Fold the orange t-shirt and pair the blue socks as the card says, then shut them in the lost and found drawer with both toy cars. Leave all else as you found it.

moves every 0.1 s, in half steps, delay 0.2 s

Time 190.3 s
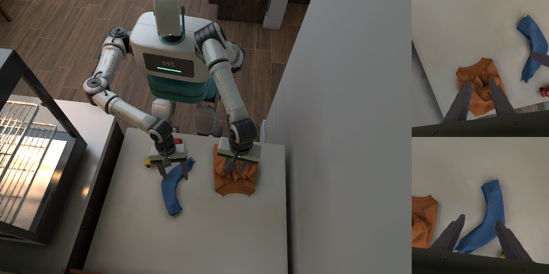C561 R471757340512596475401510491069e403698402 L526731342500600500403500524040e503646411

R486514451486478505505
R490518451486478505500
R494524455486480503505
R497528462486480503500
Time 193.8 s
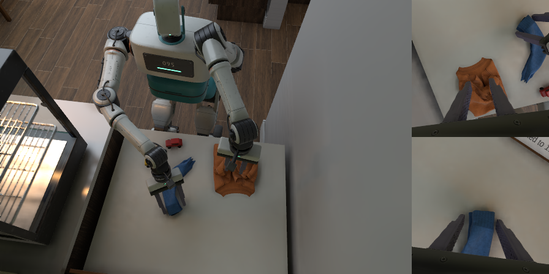C561 R470777319517590460409499459071e407710402 L526731342500600500403500524040e503646411

hold
hold
hold
R500502500500500500493
hold
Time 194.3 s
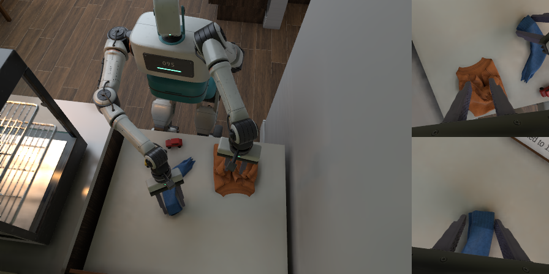C561 R470777319517590460409499459064e408711402 L526731342500600500403500524040e503646411

hold
hold
R500502500500500500493
hold
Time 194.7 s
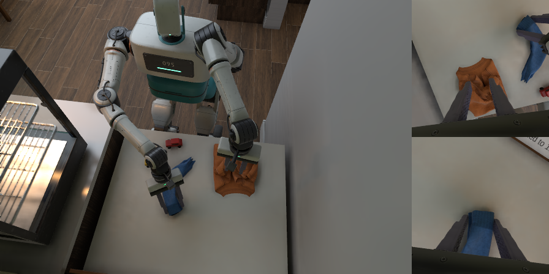C561 R470777319517590460409499459057e408711402 L526731342500600500403500524040e503646411

hold
hold
R500502498
hold
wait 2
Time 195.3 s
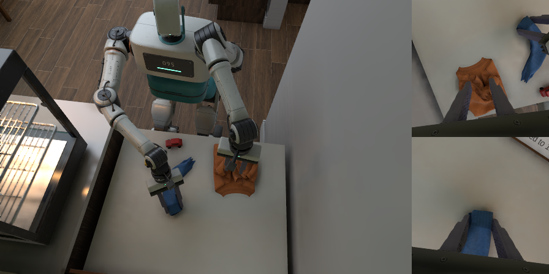C561 R470777319518590460409500459050e408711402 L526731342500600500403500524040e503646411

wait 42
R500502500500500500493
hold
hold
R500502498500500500504
R500502498
hold
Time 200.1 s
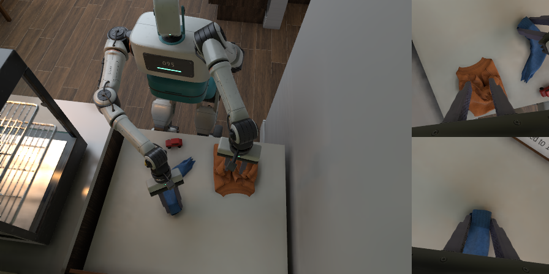C561 R470777319518590460409500459043e408711402 L526731342500600500403500524040e503646411

hold
R502502500500500500497
hold
hold
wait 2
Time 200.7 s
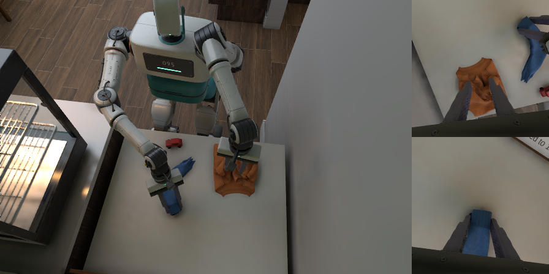C561 R470777319518590460409500459041e408711402 L526731342500600500403500524040e503646411

R500504498500500500495
hold
R500502500
hold
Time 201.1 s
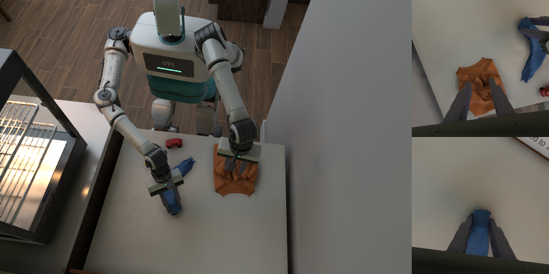C561 R470777319518590460409500459036e408711402 L526731342500600500403500524040e503646411

R500502500500500500493
hold
R500502498
hold
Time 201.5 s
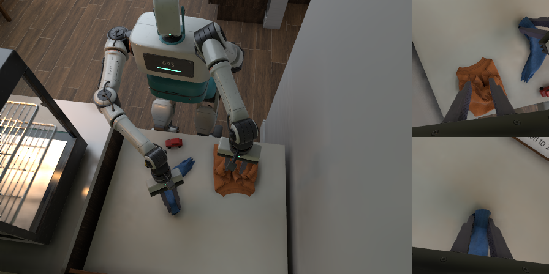C561 R470777319518590460409500459029e408711402 L526731342500600500403500524040e503646411

R500502498500500500493
hold
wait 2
R500502500498500500493
hold
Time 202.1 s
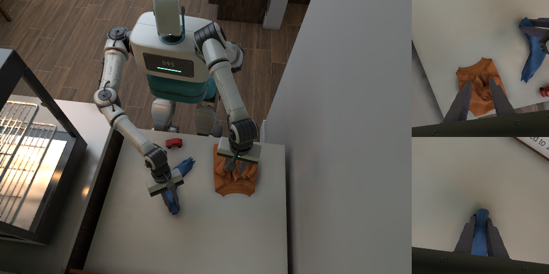C561 R470777319518590460409500459022e408711402 L526731342500600500403500524040e503646411

hold
hold
R500502500500500500492
hold
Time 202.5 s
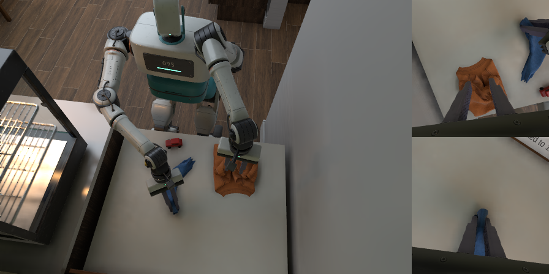C561 R470777319518590459409500459015e407711402 L526731342500600500403500524040e503646411

hold
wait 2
R500504498502500500496
hold
hold
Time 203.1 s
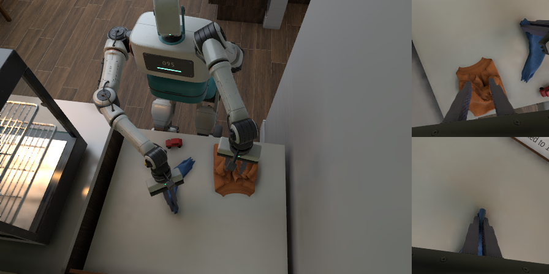C561 R470777319518590460409500459006e408711402 L526731342500600500403500524040e503646411

hold
hold
R500502498
hold
hold
hold
hold
R500504498
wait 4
R498488502498502500500 L498502498502496504500
R498470504496502500500 L494502497503490510504e503506490
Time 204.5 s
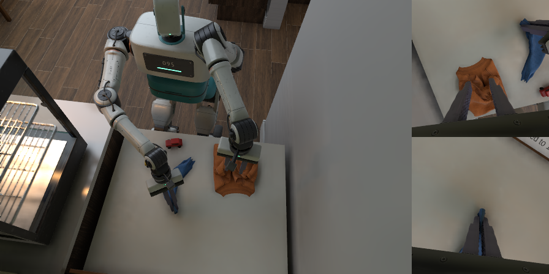C561 R470777319518590460409500459006e408711402 L526731342500600500403500524040e503646411

R499450506492502497500 L492502497503484514500e501510486
R497440510492504497500 L488502497502480518506e501512484
R497436512492504497500 L486502497504480520500e504514482
R501436512492504495500 L486504497504480520500e504514480
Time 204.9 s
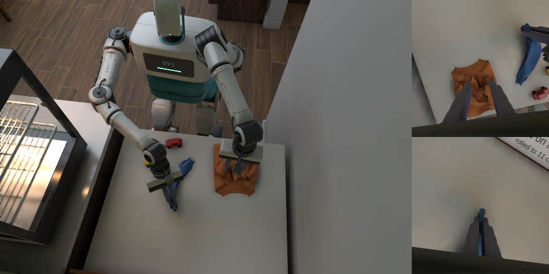C561 R470768321518588456408500461006e402706402 L524731342490599501401489513046e504648409

R501438514493506493500 L486504495504480518500e504514482
R499438516491508493500 L486504495504480518504e502514482
R499438516491510491500 L486504495504480520500e502514482
R500438518491510491500 L486504497504478520503e502514482
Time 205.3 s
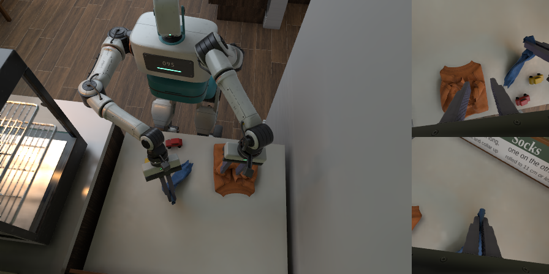C561 R470754324520584449406501465006e396699403 L521732341475597502403475497050e504651404

R502438518489508491500 L486504497506480521500e504518482
R502438518489508491500 L484504497508484521504e508520479
R503438516491510491500 L484504495510484521500e516516479
R505436514491510491500 L484504497510484521503e518514482
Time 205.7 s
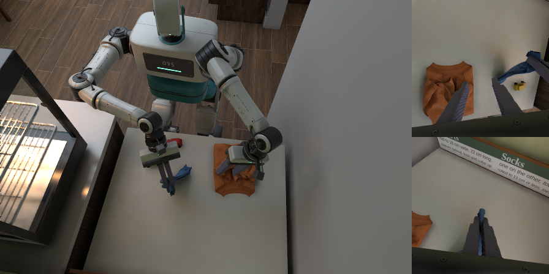C561 R470742327522578442404505471006e391694405 L519733340461592501409462483057e505654401

R505436512491510491500 L484506497510484521500e520512484
R505436511489510491500 L482506494508484521504e519508486
R507436509489512491500 L482506496508484523500e516512483
R505436507489512491500 L482506496510484523503e508520483
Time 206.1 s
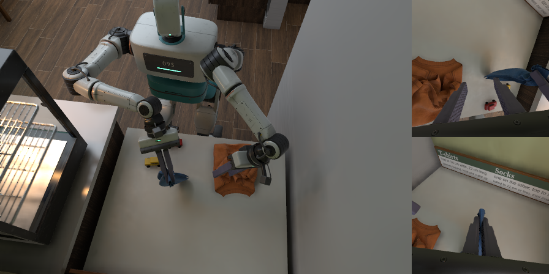C561 R471728330522572434403510478006e388688407 L515734339447585502419450469064e508657397

R505436507489512491500 L482506496510482521500
R504434504489512491500 L482506494510484521503
R504434504491510493500 L482506496510484521500
R504434500492508495500 L482508494510484521504
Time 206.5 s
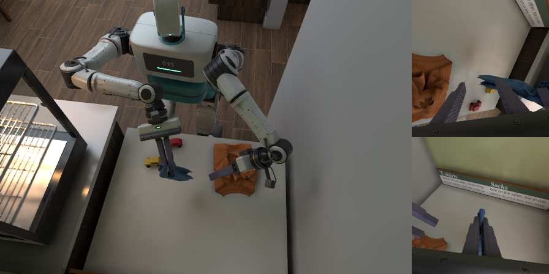C561 R472714332521565426402515485006e388682408 L511735338434575500433441456070e511661394

R504434498493508493500 L480508494508484523500
R506438499493510493500 L482508494508484521500
R504450498492508495500 L486506497507486517500
R502464498494506497500 L490504497505490511500
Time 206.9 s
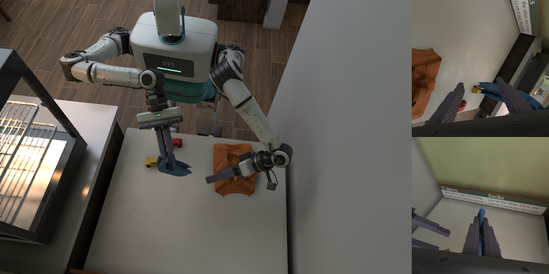C561 R473698332518558421402519492006e392674411 L506737337421561496451434443074e516663391

R500482500 L496502500503496506500
R500496500
L500500500
hold
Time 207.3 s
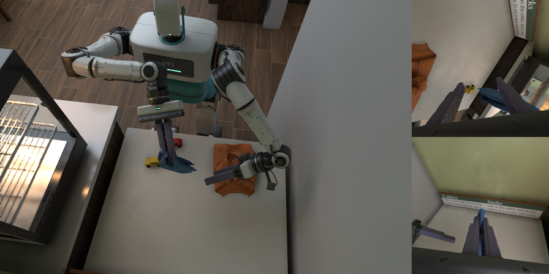C561 R473693332517556419402520494006e393672411 L505738336418557494458433439074e517663390

hold
hold
R500500500500500498500
hold
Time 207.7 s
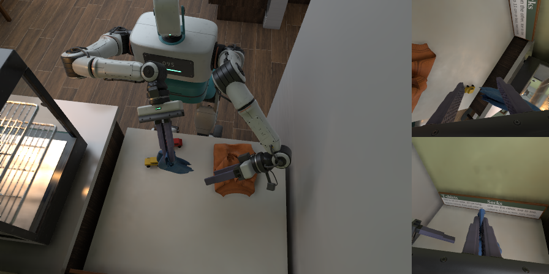C561 R473693332517556419402520493006e393672411 L505738336418557494458433439074e517663390

hold
hold
hold
hold
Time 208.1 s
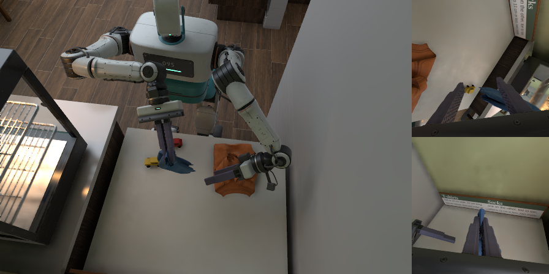C561 R473693332517556419402521493006e393673411 L505738336418557494458433439074e517663390

hold
hold
hold
hold
